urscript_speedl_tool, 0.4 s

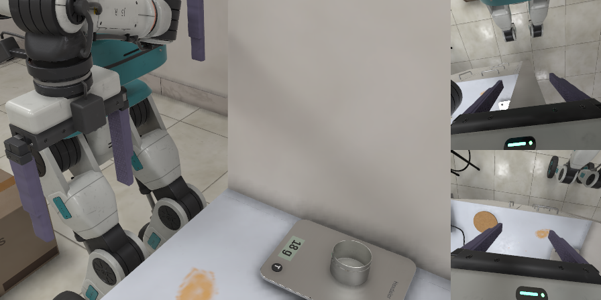R -183 406 512, 0 100 0, 57 0 82, 128. L -10 336 908, 0 100 0, 57 0 82, 128. Camera 626, 0 54 84, 100 0 0

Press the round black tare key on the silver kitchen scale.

speedl(in_tool([-0.046, 0.025, 0.015, 0.00, 0.00, -0.02]), a=5) # right
rq_move(80) # right
speedl(in_tool([0.000, 0.000, 0.000, 0.00, 0.00, 0.00]), a=5) # left
rq_move(0) # left
